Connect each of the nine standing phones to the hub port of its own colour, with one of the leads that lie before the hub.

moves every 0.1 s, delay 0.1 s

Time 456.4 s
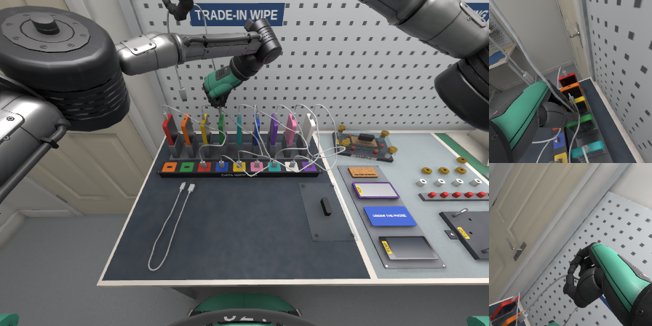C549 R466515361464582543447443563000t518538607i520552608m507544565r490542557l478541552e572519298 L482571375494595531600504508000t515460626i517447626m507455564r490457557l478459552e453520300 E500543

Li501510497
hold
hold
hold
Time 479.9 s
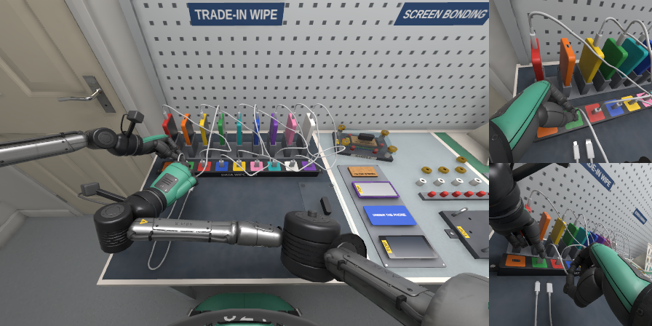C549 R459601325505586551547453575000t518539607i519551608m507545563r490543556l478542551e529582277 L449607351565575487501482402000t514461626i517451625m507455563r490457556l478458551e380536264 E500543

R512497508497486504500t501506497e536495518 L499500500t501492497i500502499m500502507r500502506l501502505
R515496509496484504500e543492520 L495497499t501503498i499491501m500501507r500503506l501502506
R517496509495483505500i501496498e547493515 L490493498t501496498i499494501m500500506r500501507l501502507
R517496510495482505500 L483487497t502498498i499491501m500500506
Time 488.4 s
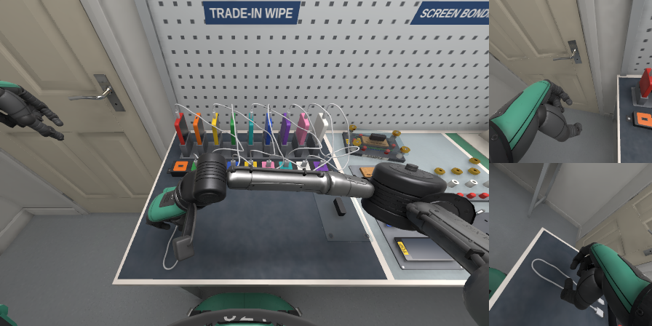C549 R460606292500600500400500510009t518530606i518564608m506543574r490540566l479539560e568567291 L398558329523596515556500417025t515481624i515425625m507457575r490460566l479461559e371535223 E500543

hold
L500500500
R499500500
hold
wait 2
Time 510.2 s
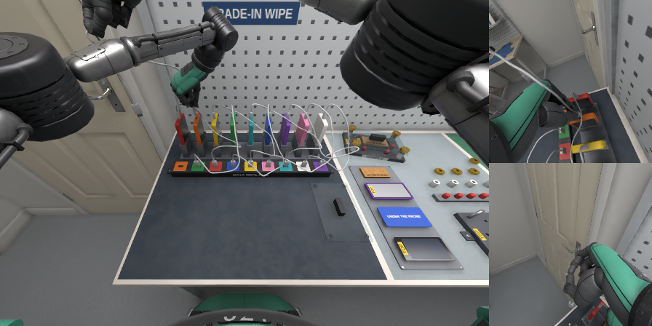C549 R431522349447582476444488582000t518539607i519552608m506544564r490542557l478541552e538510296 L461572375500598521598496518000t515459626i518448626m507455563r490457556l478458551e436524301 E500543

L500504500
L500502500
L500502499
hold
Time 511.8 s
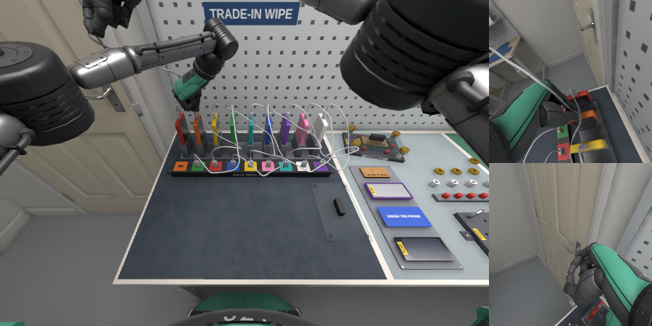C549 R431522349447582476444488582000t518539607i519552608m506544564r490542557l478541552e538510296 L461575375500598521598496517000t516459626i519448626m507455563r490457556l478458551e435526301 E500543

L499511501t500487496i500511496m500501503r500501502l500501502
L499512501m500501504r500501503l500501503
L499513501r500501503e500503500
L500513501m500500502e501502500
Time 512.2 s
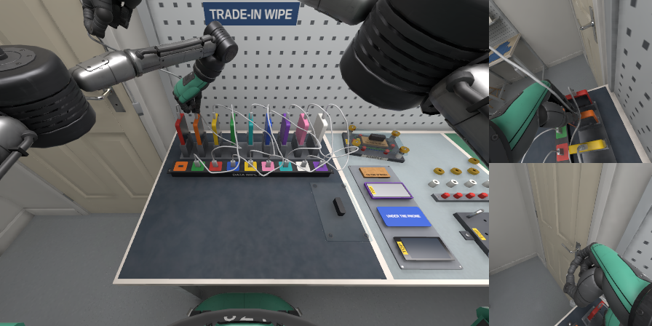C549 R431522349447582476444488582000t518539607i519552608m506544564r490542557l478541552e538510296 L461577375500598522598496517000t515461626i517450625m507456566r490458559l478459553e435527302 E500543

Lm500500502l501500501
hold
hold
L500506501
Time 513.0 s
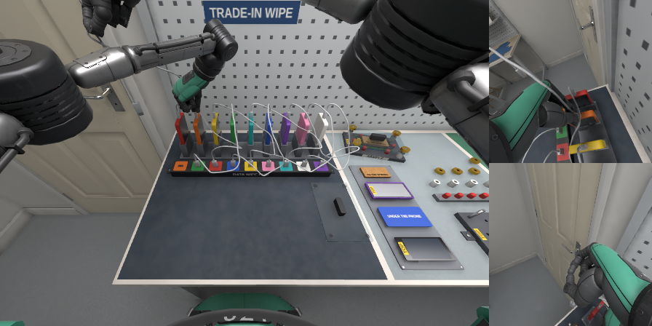C549 R431522349447582476444488582000t518539607i519552608m506544564r490542557l478541552e538510296 L461576374500598521598496517000t515462626i517450625m507456569r490458561l479460555e435526301 E500543

Lt501510499i498485500m500500504l500501504
Lt501509499i499488499r500500502l500500502
Lt500504500i499496500r500500502
Li500500501r500501501l500500501
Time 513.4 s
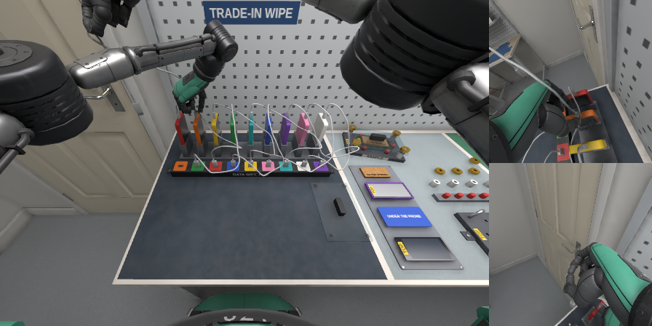C549 R431521349447582476444488582000t518539607i519552608m506544564r490542557l478541552e538510296 L461576374500598521598496517011t515471624i515435625m507456574r490458564l479461559e435526301 E500543

L500499499t500502500i500499500r500501501
L500499496500502500500i500499500r500501501
L500499492501505500500
L499499486502508501500t500503500i500497500
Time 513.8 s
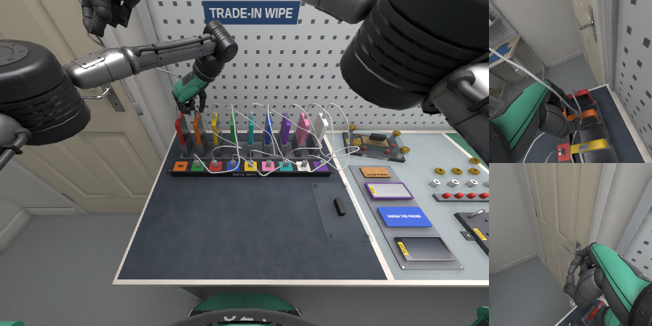C549 R431521349447582476444488582000t518539607i519552608m506544564r490542557l478541552e538510296 L461576373501598521599496515013t515473624i515434625m507456574r490460566l478461560e434526301 E500543

L499498481503511502500
L499498476503514502500t500504500i500495500
L499497472503517502500t500502500i500497500e464492487
L497495469504518501500t500505500i500495500
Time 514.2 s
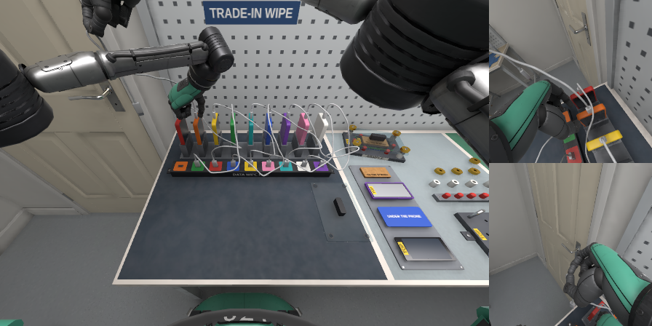C549 R431522349447582476444488582000t518539607i519552608m506544564r490542557l478541552e538510296 L461576366502597525600498498018t515476624i515430625m507456574r490460566l478461560e423525298 E500543

L495493466504519499500t500503500i500498500
L493491465504519498500t500504500i500496500
L492489465504519497500i500498500
L491488466504519496500
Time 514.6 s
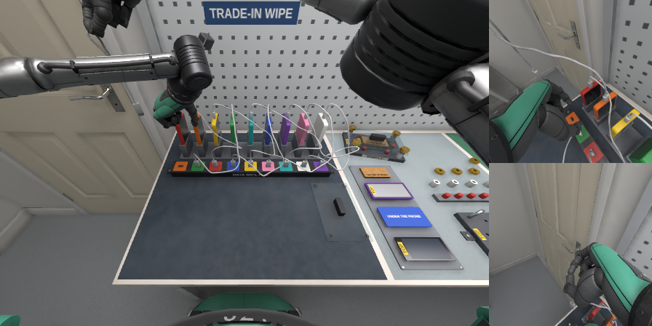C549 R431522349447582476444488582000t518539607i519552608m506544564r490542557l478541552e538510296 L459572353511595530596498472024t515480624i515426625m507456574r490460566l478461560e406522291 E500543

L489487468504519496500e459498464
L485487471504519496500e460498459
L482487475504519496500
L477487481504519496500
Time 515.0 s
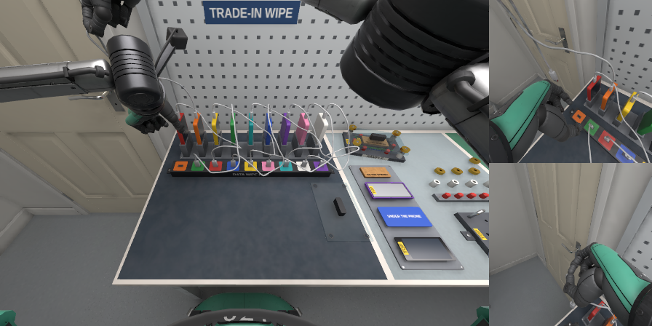C549 R431522349447582476444488582000t518539607i519552608m506544564r490542557l478541552e538510296 L454567340524592532585496447026t515481624i515425625m507456574r490460566l478461560e389521276 E500543

L472487486504518496500
L467486492504518496500
L464486496505519496500
L462486498505519496500
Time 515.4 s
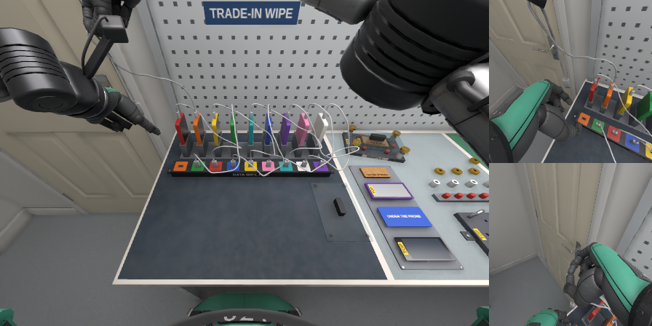C549 R431522349447582476444488582000t518539607i519552608m506544564r490542557l478541552e538510296 L442561336537588529568495427026t515481624i515425625m507456574r490460566l478461560e376526253 E500543

L461486499505518496500
L463486500505517497500
L467488501504515497500
L473490501503513498500
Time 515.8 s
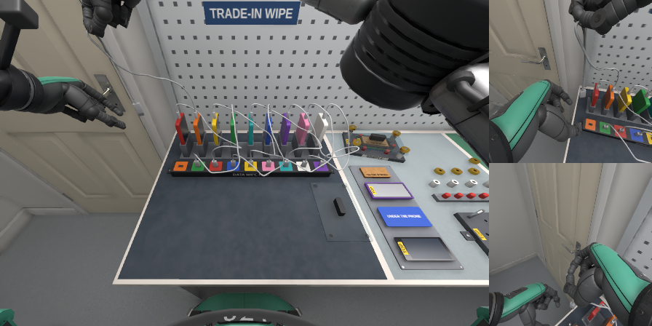C549 R431522349447582476444488582000t518539607i519552608m506544564r490542557l478541552e538510296 L427556335548584524548498412026t515481624i515425625m507456574r490460566l478461560e371532232 E500543

L478492501503510498500
L484494500502508499500
L489496500502505499500
L495498500501503500500
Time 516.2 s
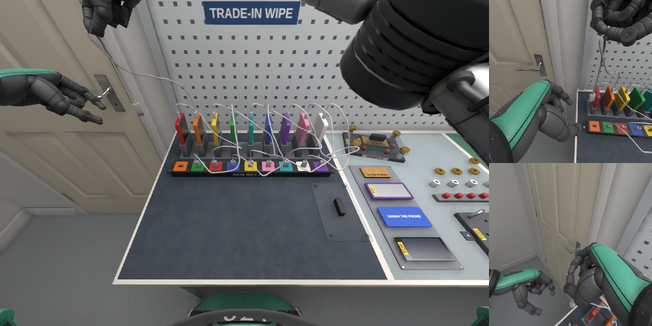C549 R431522349447582476444488582000t518539607i519552608m506544564r490542557l478541552e538510296 L419553335554582520535500406026t515481624i515425625m507456574r490460566l478461560e371534225 E500543

hold
hold
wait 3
L501500499
hold
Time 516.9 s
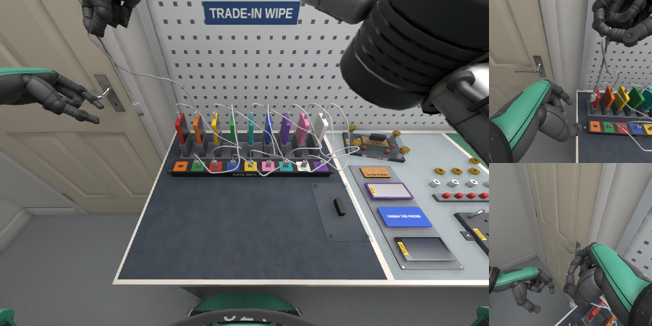C549 R431522349447582476444488582000t518539607i519552608m506544564r490542557l478541552e538510296 L418552335554582520534500406026t515481624i515425625m507456574r490460566l478461560e371534225 E500543

hold
L500500500
hold
L502501503
L506501508
L512502515
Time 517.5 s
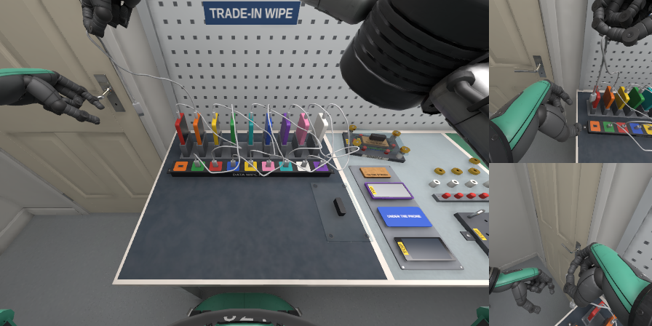C549 R431522349447582476444488582000t518539607i519552608m506544564r490542557l478541552e538510296 L419553336554582520534500406026t515481624i515425625m507456574r490460566l478461560e371534225 E500543

L516503521500500499500
L519504523
L518503521
L516501517500501500500t500495500i499505500
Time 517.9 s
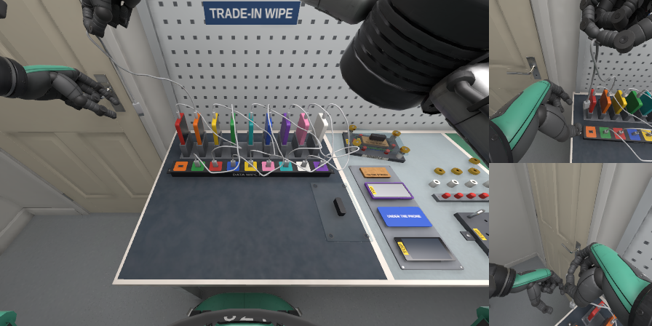C549 R431522349447582476444488582000t518539607i519552608m506544564r490542557l478541552e538510296 L425554343555581519534500406026t515481624i515425625m507456574r490460566l478461560e371532234 E500543

L513500512
L511499508500500500500t500495500i500505500
L508499506t500498500
L505499504t500494499i501507499m500500498r500500499l501500498
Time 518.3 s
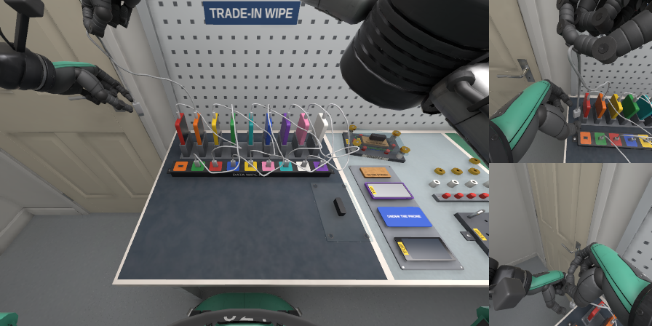C549 R431522349447582476444488582000t518539607i519552608m506544564r490542557l478541552e538510296 L431554349555581519533499406019t515477624i515429625m507456574r490460566l478461560e372530241 E500543

L503500501t500501500i500501500m499500500r499500500l501500500
Lt500496499i500505499m499500500l500500499
Lt500501500i500498500m500500501r500500501l500500501
hold
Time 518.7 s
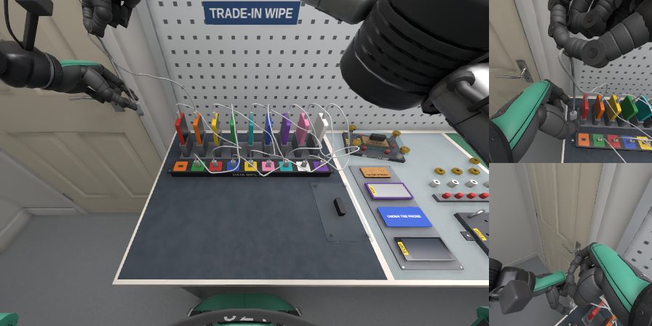C549 R431522349447582476444488582000t518539607i519552608m506544564r490542557l478541552e538510296 L432554350555581519533499406013t515473624i515434625m506456574r490460566l479461559e372530243 E500543

hold
L500498500t500499501i499501501
Li500501500
L500498500t501494499i501506499m500500498r500500498l500499498
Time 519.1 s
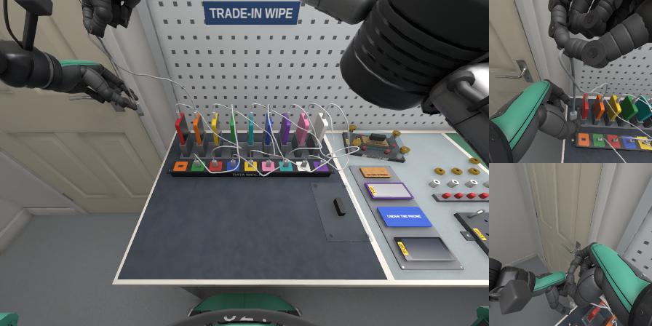C549 R431522349447582476444488582000t518539607i519552608m506544564r490542557l478541552e538510296 L432554350555581519533499406015t515474624i515432626m506456574r490460566l479461560e372530243 E500543

Lt500496500i500505500m500500501r499500500l500499500
Lt500496500m500500501r500500501
Li500503500r500500501l500500501
Lt500497500i501506500
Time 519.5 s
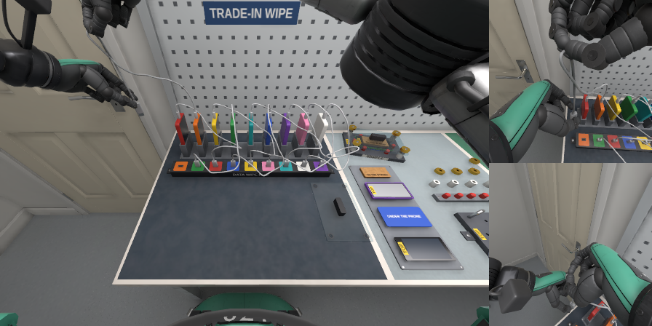C549 R431522349447582476444488582000t518539607i519552608m506544564r490542557l478541552e538510296 L432554350555581519533499406007t515469624i515437626m506456574r490460566l478460560e372530243 E500543

Lt500496500
Lt500496500i500505500
Lt500496500i500505500
Lt500496500i501505500
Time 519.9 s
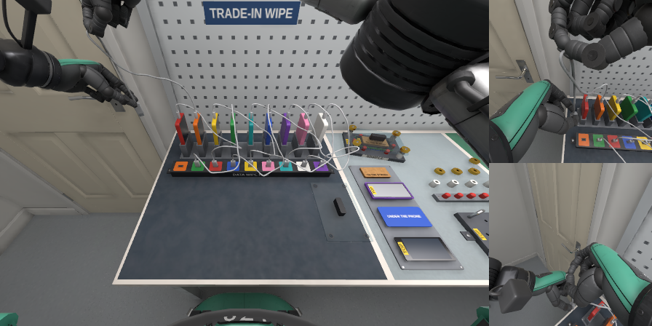C549 R431522349447582476444488582000t518539607i519552608m506544564r490542557l478541552e538510296 L432554350555581519533499406000t515465624i516443626m506456574r490460566l478461560e372530243 E500543

Lt500496500i501506500
Lt500496500i501506499
Lt500495500i501506498
Lt499493499
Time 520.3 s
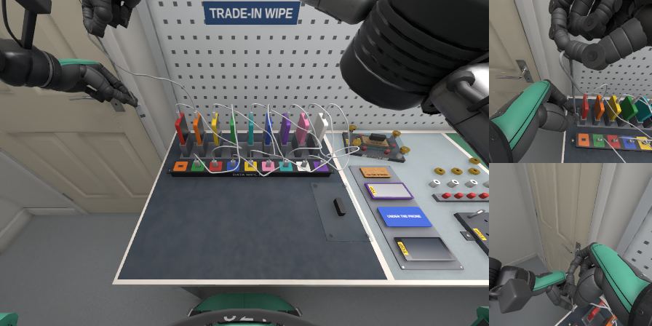C549 R431522349447582476444488582000t518539607i519552608m506544564r490542557l478541552e538510296 L432554350555581519533499406000t516463625i517448626m506456574r490460566l478461560e372530243 E500543

Lt500495498
Lt500492497i501510497m500500498r500500498l501500498
Lt501488496i502515495m500500497r500500497
Lt501486495m500500497r500500497l501500497
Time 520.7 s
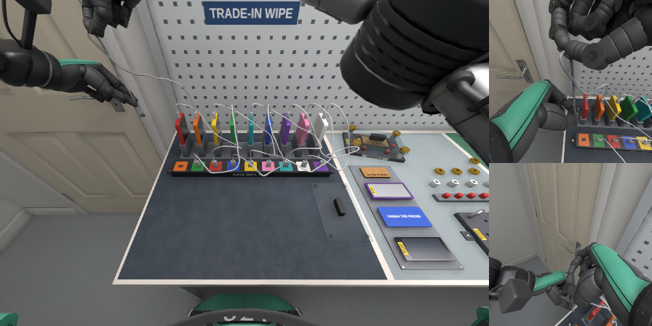C549 R431522349447582476444488582000t518539607i519552608m506544564r490542557l478541552e538510296 L432554350555581519533499406000t515462625i517448626m506456573r490460565l479460559e372530243 E500543

Li502513495m500500497r500500497
Li502513495m500500497r500500497l501500498
Lm500500497r500500497l501500498
Lm500500497r500500497l500500498
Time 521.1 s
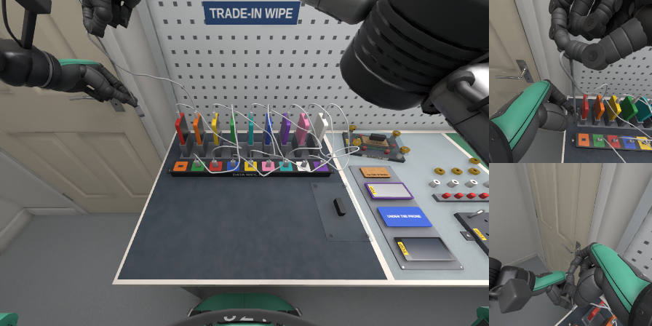C549 R431522349447582476444488582000t518539607i519552608m506544564r490542557l478541552e538510296 L432554350555581519533499406000t515462625i517448626m506456569r490460561l479460555e372530243 E500543

Lm500500497l500500498
R501500499 L501500500m500500497r500499497l500500498
R507507498502500499500 L501505499500501500500m500500497l500499498
R515517496504500498500 L501510498500502500500m500500497l500499498
R521526494504500497500 L502516496500503500500m500499498r500499499
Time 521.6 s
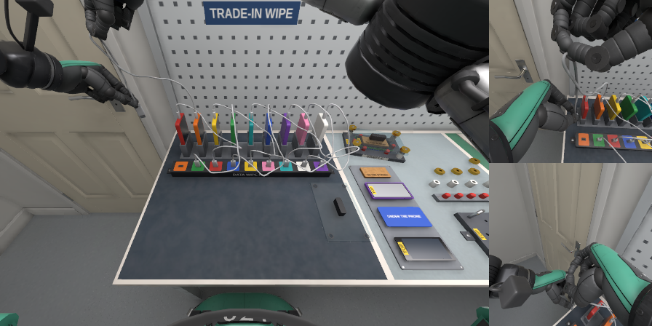C549 R433524349448583478444487582000t518539607i519552608m506544564r490542557l478541552e540510296 L432555350555581518532499405000t515462625i517448626m507456565r490459558l479460552e372530243 E500543

R522531492504500496500 L503519496500503500500l500499499
R523535492504500496500e534502502 L502522496500504500500r499499499
R523538491505500496500 L501522496500504500500r499499499l500499499
R523540492505501496500 L501521496500504500500
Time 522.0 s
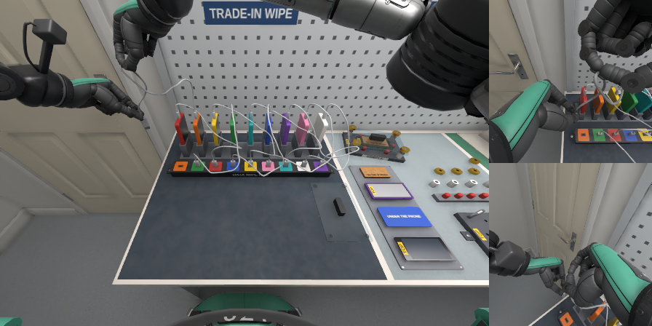C549 R442537346452586483444485581000t518539607i519552608m506544564r490542557l478541552e553512298 L433563348556581515527499404000t515462625i517448626m506455563r490458557l478459551e372531241 E500543

R523542492505501496500 L502522495500504500500r500499499
R522544493505500496500 L502521496500504500500
R521545494505500496500e519505499 L503522497499504501500
R520544495504500496500e516504499 L503522499499504501500
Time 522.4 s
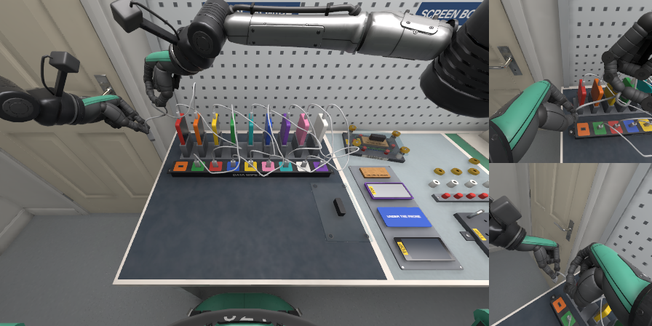C549 R451555344457590490444482581000t518539607i519552608m506544564r490542557l478541552e564514298 L434572346557582512522499402000t515462625i517448626m506455563r490457556l478458551e372532240 E500543

R520542497504500496500 L504522500500504500500
R519541498505500496500 L504521502500504500500t501487496i502512496
R518541499505501496500 L505522503500505500500t501491497i502508497
R516539501504501496500 L505521504500505501500t500492498i501507498m500500501r500500502l501501502
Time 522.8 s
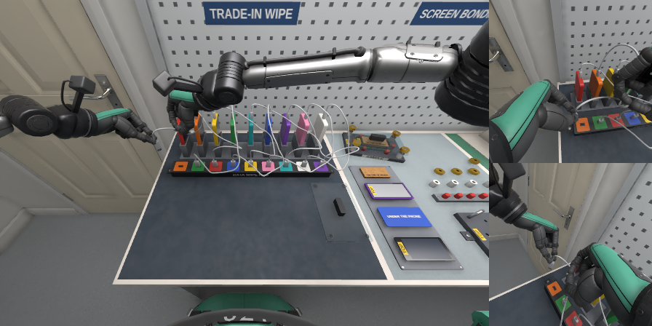C549 R459572343462592497443479579000t518539607i519552608m506544564r490542557l478541552e571517298 L435581346557582508516499401000t515462625i517448626m506455563r490457556l478458551e372533242 E500543

R514538503504500497500e506517501 L505521504500505501500m500500502e502499513
R512536504504500497500e505517501 L506521505500505500500t500492498m500501503r500501502l501501502
R511534504504501497500e504519501 L506520505500505500500r500501502
R511532504503501497500e503520501 L508521504l500500501
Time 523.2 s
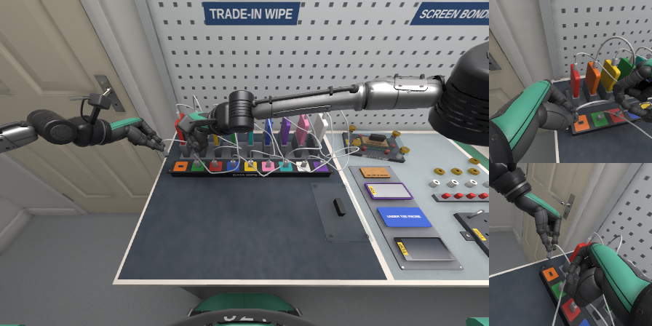C549 R465588344466594502442478579000t518539607i519552608m506544564r490542557l478541552e574524298 L438590348557582504509499400000t515462625i516448626m506456566r490458558l479459553e373533247 E500543

R512529505503501498500e504518500 L509518505500502500500m500500501
R512525504 L510516505
R511520504502500499500 L510514504
R508514503502500499500 L508511502
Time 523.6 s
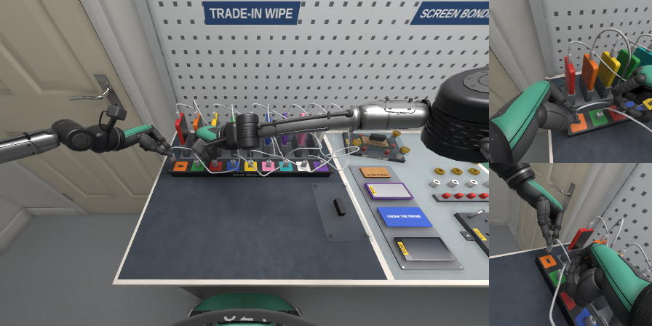C549 R470599346468595505443476579000t518539607i519552608m506544564r490542557l478541552e576532298 L441598350557582502506498400000t515462625i516448626m506456567r490459559l478459554e375535252 E500543

R506509502 L505507501
R503505501 L502503501
L501501500
hold
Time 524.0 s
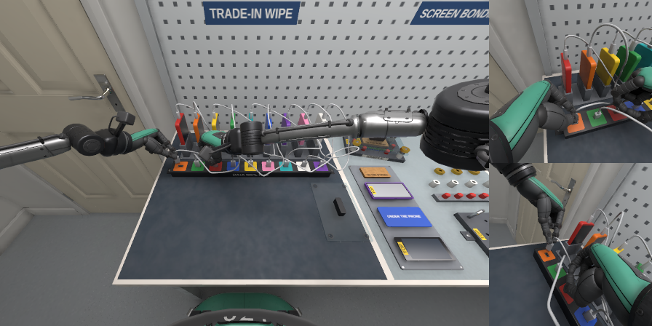C549 R472603347469595507442476578000t518539607i519552608m506544564r490542557l478541552e577535298 L443601351557582502506498400000t515462625i516448626m506456567r490459559l478459554e376535255 E500543

hold
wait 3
L499499500
hold
hold
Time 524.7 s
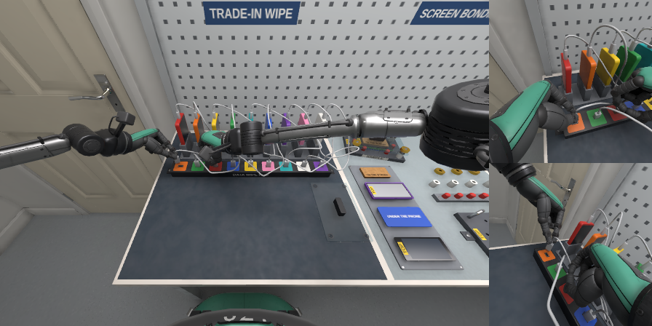C549 R472603347469595507442476578000t518539607i519552608m506544564r490542557l478541552e577535298 L443601350557582502506498400000t515462625i516448626m506456567r490459559l478459554e376535255 E500543

hold
R499500494500507500500 L501501501499502499500
R497500488500514500500 L502502501499504498500
R495500484500517500500e495516500 L502503501499505497500
R494499484500517500500 L501503501499505496500
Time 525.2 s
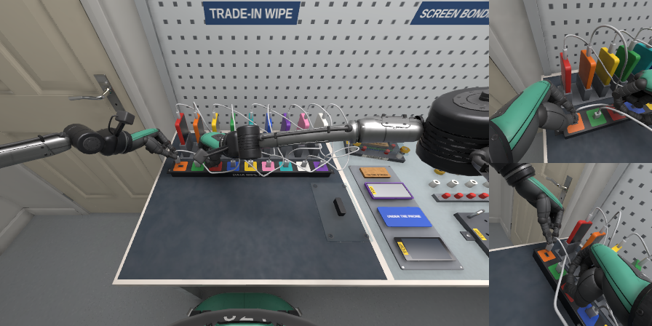C549 R472603344470595510450476583000t518539607i519552608m506544564r490542557l478541552e577539297 L443601351558582500503497400000t515462625i516448626m506456567r490459559l478459554e376536256 E500543

R493499485500517500500 L500504501
R493500486499518500500 L500505500500501499500
R492500486499518500500
R492500487500516500500e476507504 L500501500
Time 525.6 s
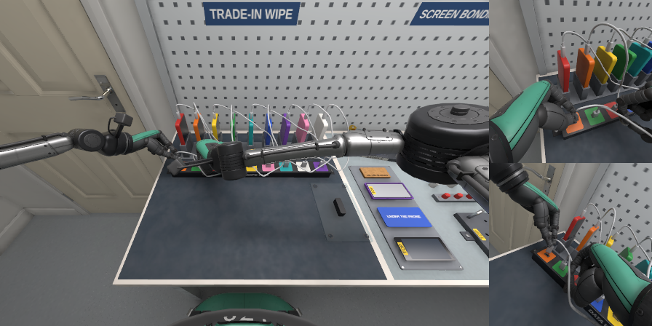C549 R469603339473595516471476593000t518539607i519552608m506544564r490542557l478541552e572544298 L444603351561579496499496400000t515462625i516448626m506456567r490459559l478459554e377537257 E500543

R494500491500510499500
R498500497500504499500
R500499500
hold
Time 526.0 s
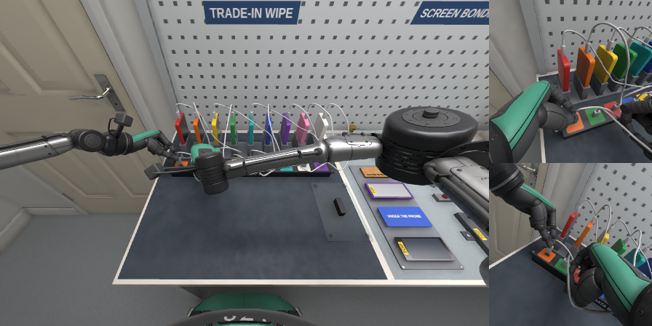C549 R467603335476595520486476596000t518539607i519552608m506544564r490542557l478541552e566545299 L444603351561580497499497400000t515462625i516448626m506456567r490459559l478459554e377537257 E500543

R500500499500501500500
R495500495500507500500 L501499499
R491500490500514500500
R488500488500518500500 L501499499
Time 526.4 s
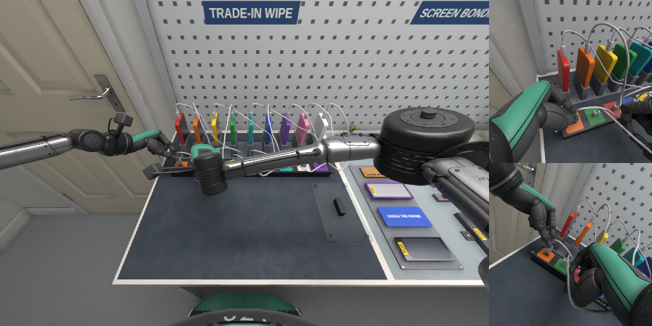C549 R467603335477595521489476596000t518539607i519552608m506544564r490542557l478541552e564546299 L444603351560580497499497400000t515462625i516448626m506456567r490459559l478459554e376537257 E500543

R487500488500519500500 L500500499
R486500489500519500500
R487500490500518500500
R491499492500512500500
